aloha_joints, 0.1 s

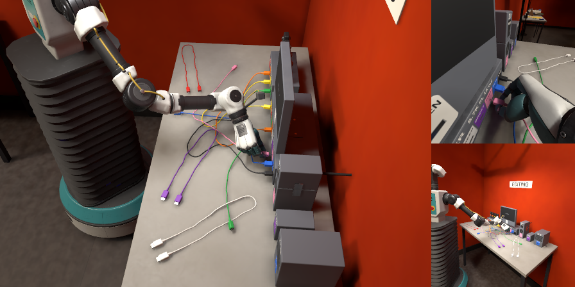R joints 2 50 66 1 -71 142, 333 -750 39, 41 -38 -83, -68 -73 0, 3, tips 17 34 124, 16 60 125, 7 45 63, -10 43 56, -22 41 51. Torso joints 366. Base. Camera -367 -1384 1089, 42 54 -73, 79 -61 0
[0.035, 0.866, 1.160, 0.020, -1.245, 2.470, 0.03, 0.017, 0.034, 0.124, 0.016, 0.060, 0.125, 0.007, 0.045, 0.063, -0.010, 0.043, 0.056, -0.022, 0.041, 0.051, 0.366, 0.000, 0.000, 0.000]

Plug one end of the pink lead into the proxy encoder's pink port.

[0.054, 0.859, 1.140, 0.010, -1.238, 2.460, 0.00, 0.018, 0.041, 0.122, 0.017, 0.053, 0.123, 0.007, 0.045, 0.064, -0.010, 0.043, 0.056, -0.021, 0.040, 0.052, 0.366, 0.000, 0.000, 0.000]
